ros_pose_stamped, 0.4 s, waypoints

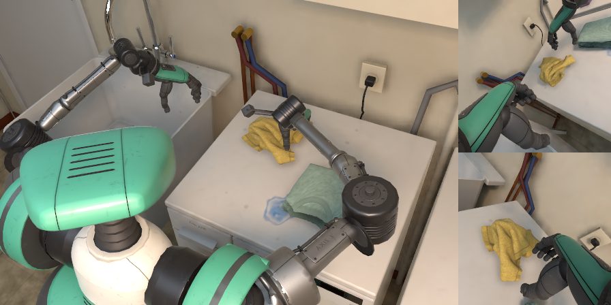R 635 -37 950, 5 1 -100, 95 29 6, 61, tips 15 9 125, 21 86 126, 4 84 125, -12 84 122, -28 84 109. L 552 251 1035, 0 -1 -100, -81 58 0, 72, tips 15 -3 124, 21 -91 125, 4 -91 125, -12 -92 121, -28 -93 108. Base. Camera -197 -417 1831, 57 40 -71, 50 -86 -9
right_pose: {position: {x: 0.6352, y: -0.0375, z: 0.9502}, orientation: {x: 0.595, y: 0.803, z: 0.021, w: 0.018}}
right_gripper: {position: 0.0614}
right_thumb: {thumb_x: 0.0149, thumb_y: 0.0087, thumb_z: 0.1248}
right_index: {index_x: 0.0208, index_y: 0.0863, index_z: 0.1257}
right_middle: {middle_x: 0.0042, middle_y: 0.0839, middle_z: 0.1253}
right_ring: {ring_x: -0.0121, ring_y: 0.0841, ring_z: 0.1215}
right_little: {little_x: -0.0276, little_y: 0.0842, little_z: 0.1093}
left_pose: {position: {x: 0.5521, y: 0.2511, z: 1.0345}, orientation: {x: 0.458, y: -0.889, z: 0.003, w: 0.002}}
left_gripper: {position: 0.0725}
left_thumb: {thumb_x: 0.0148, thumb_y: -0.0033, thumb_z: 0.1244}
left_index: {index_x: 0.0209, index_y: -0.0907, index_z: 0.1254}
left_middle: {middle_x: 0.0042, middle_y: -0.0908, middle_z: 0.1252}
left_ring: {ring_x: -0.0122, ring_y: -0.0916, ring_z: 0.1214}
left_little: {little_x: -0.0277, little_y: -0.0930, little_z: 0.1078}
base: {forward: 0.0000, left: 0.0000, turn_left: 0.000}

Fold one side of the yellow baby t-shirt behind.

right_pose: {position: {x: 0.6257, y: -0.0339, z: 0.9223}, orientation: {x: 0.576, y: 0.818, z: 0.012, w: 0.008}}
right_gripper: {position: 0.0500}
right_thumb: {thumb_x: 0.0150, thumb_y: 0.0132, thumb_z: 0.1248}
right_index: {index_x: 0.0208, index_y: 0.0786, index_z: 0.1258}
right_middle: {middle_x: 0.0043, middle_y: 0.0765, middle_z: 0.1253}
right_ring: {ring_x: -0.0121, ring_y: 0.0776, ring_z: 0.1215}
right_little: {little_x: -0.0276, little_y: 0.0793, little_z: 0.1093}
left_pose: {position: {x: 0.5519, y: 0.2510, z: 1.0353}, orientation: {x: 0.458, y: -0.889, z: 0.003, w: 0.002}}
left_gripper: {position: 0.0726}
left_thumb: {thumb_x: 0.0150, thumb_y: -0.0030, thumb_z: 0.1244}
left_index: {index_x: 0.0208, index_y: -0.0902, index_z: 0.1253}
left_middle: {middle_x: 0.0041, middle_y: -0.0918, middle_z: 0.1252}
left_ring: {ring_x: -0.0122, ring_y: -0.0914, ring_z: 0.1214}
left_little: {little_x: -0.0277, little_y: -0.0938, little_z: 0.1076}
base: {forward: 0.0003, left: 0.0005, turn_left: 0.001}
